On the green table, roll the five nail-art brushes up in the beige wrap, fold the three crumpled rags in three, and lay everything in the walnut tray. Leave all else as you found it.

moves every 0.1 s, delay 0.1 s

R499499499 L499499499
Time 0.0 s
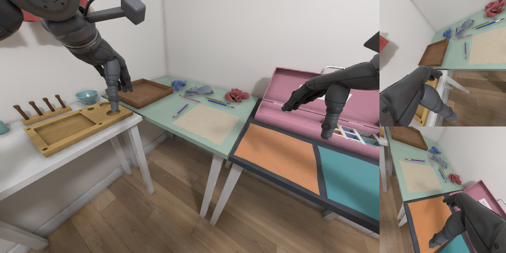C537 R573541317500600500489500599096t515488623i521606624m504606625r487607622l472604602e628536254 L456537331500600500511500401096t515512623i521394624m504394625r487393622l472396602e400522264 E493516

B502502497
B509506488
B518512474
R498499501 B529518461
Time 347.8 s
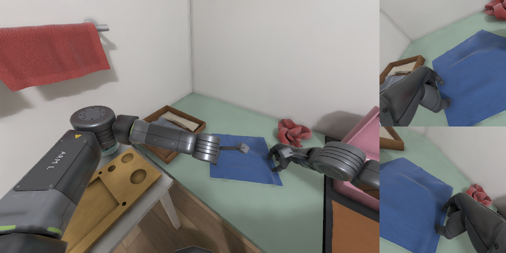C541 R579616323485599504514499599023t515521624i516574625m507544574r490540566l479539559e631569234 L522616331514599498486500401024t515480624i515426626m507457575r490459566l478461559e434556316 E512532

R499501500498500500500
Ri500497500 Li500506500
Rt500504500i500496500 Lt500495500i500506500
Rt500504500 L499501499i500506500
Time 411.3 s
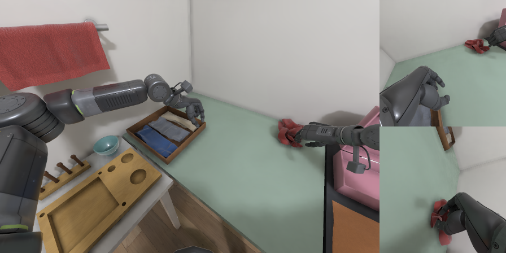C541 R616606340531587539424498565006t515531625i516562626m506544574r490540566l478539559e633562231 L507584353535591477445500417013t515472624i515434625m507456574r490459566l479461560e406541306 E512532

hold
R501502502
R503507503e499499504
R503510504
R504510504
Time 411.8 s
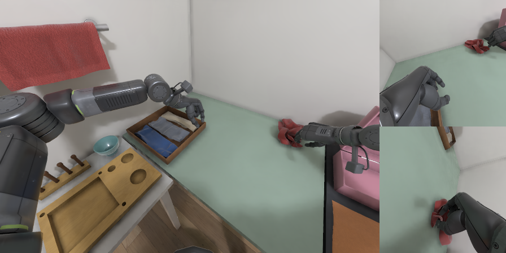C541 R616607341531587538424498565006t515531625i516562626m506544574r490540566l478539559e633562232 L507584353535591477445500417013t515472624i515434625m507456574r490459566l479461560e407541306 E512532

R504510505
R504509504
R501505503
hold
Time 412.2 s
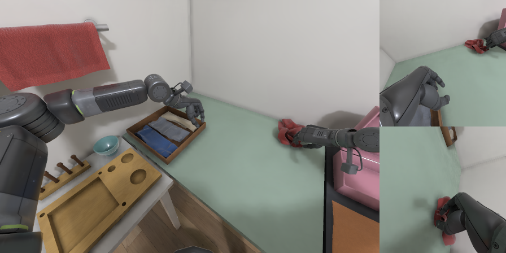C541 R618612343531587538424498565006t515531625i516562626m506544574r490540566l478539559e632563234 L507584353535591477445500417013t515472624i515434625m507456574r490459566l479461560e407541306 E512532

R499499499
hold
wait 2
Rt500503500i500496500
Rt499506500i500494500
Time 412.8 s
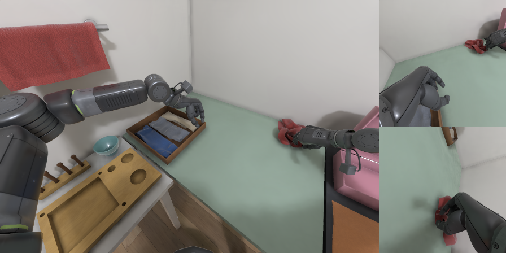C541 R619612343531587538424498565006t515532625i516561626m506544574r490540566l478539559e632564234 L507584353535591477445500417013t515472624i515434625m507456574r490459566l479461560e407541306 E512532

Ri500494500
Rt500505500i501494500
Rt500505500i501494500
Rt500505500i501493499
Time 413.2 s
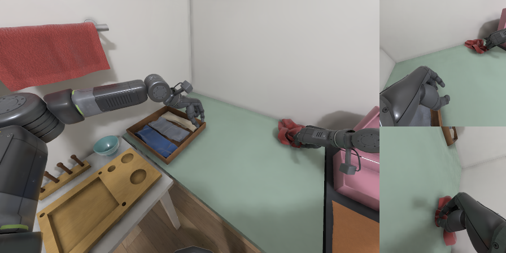C541 R619612343531587538424498565000t515538625i516554626m506544574r490540566l478539559e632564234 L507584353535591477445500417013t515472624i515434625m507456574r490459566l479461560e407541306 E512532

Rt500505500i501493498
Rt500507499
Rt500508499
Rt500506499i500499500
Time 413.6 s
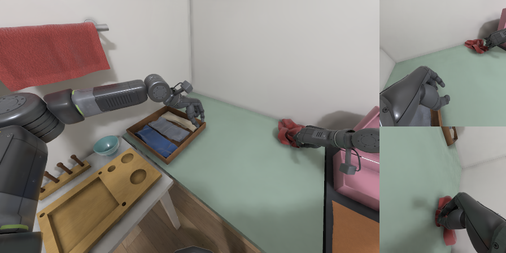C541 R619612343531587538424498565000t514540626i517551626m506544574r490540566l478539559e632564234 L507584353535591477445500417013t515472624i515434625m507456574r490459566l479461560e407541306 E512532

Rt502512496i502490497m500500499r500500499l501500499
Rt502519492i503481492m500500497r500500497l501500497
Rt503524489i504476489
Rm500500497r500500497l501500497
